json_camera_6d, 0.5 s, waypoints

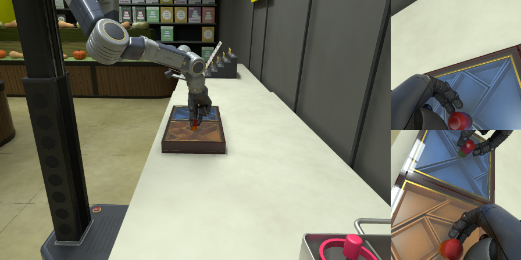R -4 -30 1085, -10 99 12, 33 -8 94, 36, tips 15 21 124, 24 72 126, 7 72 126, -10 40 66, -22 39 60. L 1 -114 1296, -25 93 26, -89 -12 -44, 35, tips 15 -21 124, 23 -71 125, 6 -72 125, -10 -40 66, -21 -39 60. Base. Camera 445, 1 -93 -36
{"right": {"position": [-0.004, -0.030, 1.085], "rotation": [-0.938, -0.130, 0.321, 0.333, -0.078, 0.940], "gripper": 0.036, "thumb": [0.015, 0.021, 0.124], "index": [0.024, 0.072, 0.126], "middle": [0.007, 0.072, 0.126], "ring": [-0.010, 0.040, 0.066], "little": [-0.022, 0.039, 0.060]}, "left": {"position": [0.001, -0.114, 1.296], "rotation": [0.380, 0.336, -0.862, -0.892, -0.115, -0.438], "gripper": 0.035, "thumb": [0.015, -0.021, 0.124], "index": [0.023, -0.071, 0.125], "middle": [0.006, -0.072, 0.125], "ring": [-0.010, -0.040, 0.066], "little": [-0.021, -0.039, 0.060]}, "base": [0.000, 0.000, 0.000]}

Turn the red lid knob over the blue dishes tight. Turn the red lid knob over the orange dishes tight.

{"right": {"position": [-0.005, -0.032, 1.087], "rotation": [-0.720, 0.246, -0.649, -0.671, -0.007, 0.741], "gripper": 0.036, "thumb": [0.015, 0.022, 0.124], "index": [0.024, 0.072, 0.125], "middle": [0.007, 0.073, 0.126], "ring": [-0.010, 0.041, 0.065], "little": [-0.021, 0.039, 0.060]}, "left": {"position": [0.002, -0.115, 1.298], "rotation": [0.998, 0.028, -0.054, -0.057, 0.108, -0.993], "gripper": 0.036, "thumb": [0.015, -0.022, 0.124], "index": [0.023, -0.072, 0.125], "middle": [0.006, -0.073, 0.125], "ring": [-0.010, -0.040, 0.066], "little": [-0.021, -0.039, 0.059]}, "base": [0.000, 0.000, 0.000]}
